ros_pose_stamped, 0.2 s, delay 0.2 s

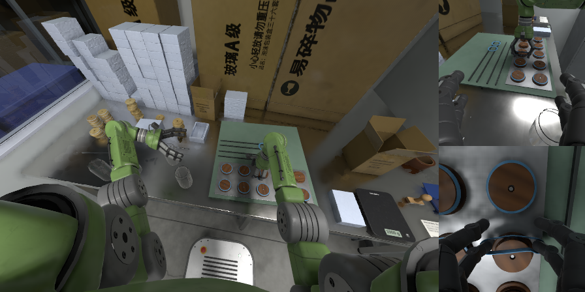R 512 -140 795, -1 11 -99, 100 1 -1, 60, tips 18 -38 147, 18 38 147, -18 38 146, -18 -38 147. L 504 240 978, 15 -90 -40, -99 -17 -1, 126, tips 19 73 146, 18 -73 147, -18 -73 147, -18 73 147. Base. Camera 107 11 1510, 61 8 -79, 13 -99 0
right_pose: {position: {x: 0.5121, y: -0.1403, z: 0.7951}, orientation: {x: -0.704, y: -0.708, z: -0.036, w: 0.042}}
right_gripper: {position: 0.0597}
right_thumb: {thumb_x: 0.0180, thumb_y: -0.0376, thumb_z: 0.1466}
right_index: {index_x: 0.0184, index_y: 0.0380, index_z: 0.1466}
right_middle: {middle_x: -0.0184, middle_y: 0.0377, middle_z: 0.1464}
right_ring: {ring_x: -0.0184, ring_y: -0.0376, ring_z: 0.1468}
left_pose: {position: {x: 0.5042, y: 0.2398, z: 0.9778}, orientation: {x: 0.639, y: -0.542, z: 0.418, w: 0.351}}
left_gripper: {position: 0.1261}
left_thumb: {thumb_x: 0.0186, thumb_y: 0.0730, thumb_z: 0.1465}
left_index: {index_x: 0.0184, index_y: -0.0729, index_z: 0.1467}
left_middle: {middle_x: -0.0184, middle_y: -0.0728, middle_z: 0.1468}
left_ring: {ring_x: -0.0184, ring_y: 0.0729, ring_z: 0.1468}
base: {forward: 0.0000, left: 0.0000, turn_left: 0.000}

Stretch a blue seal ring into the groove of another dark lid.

right_pose: {position: {x: 0.5119, y: -0.1592, z: 0.7987}, orientation: {x: -0.702, y: -0.708, z: -0.055, w: 0.057}}
right_gripper: {position: 0.0600}
right_thumb: {thumb_x: 0.0180, thumb_y: -0.0377, thumb_z: 0.1466}
right_index: {index_x: 0.0184, index_y: 0.0383, index_z: 0.1466}
right_middle: {middle_x: -0.0184, middle_y: 0.0437, middle_z: 0.1464}
right_ring: {ring_x: -0.0184, ring_y: -0.0428, ring_z: 0.1465}
left_pose: {position: {x: 0.5046, y: 0.2395, z: 0.9777}, orientation: {x: 0.639, y: -0.542, z: 0.418, w: 0.351}}
left_thumb: {thumb_x: 0.0186, thumb_y: 0.0733, thumb_z: 0.1470}
left_middle: {middle_x: -0.0184, middle_y: -0.0727, middle_z: 0.1469}
left_ring: {ring_x: -0.0184, ring_y: 0.0728, ring_z: 0.1468}
